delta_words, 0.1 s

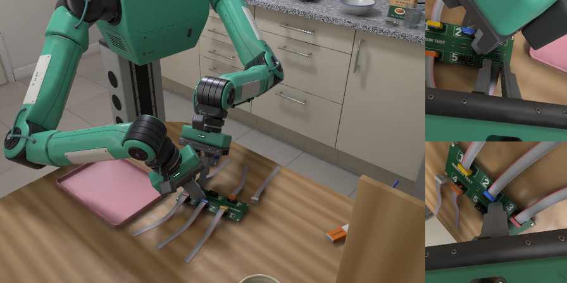R -41 633 720, 48 86 15, -81 51 -29, 0. L -49 623 763, -23 87 -44, -89 0 46, 16. Camera 1502, -1 56 83, 100 2 0

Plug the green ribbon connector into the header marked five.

R down 14 away 1 tipleft 1 open 1 L up 5 near 1 tipaway 0 close 16
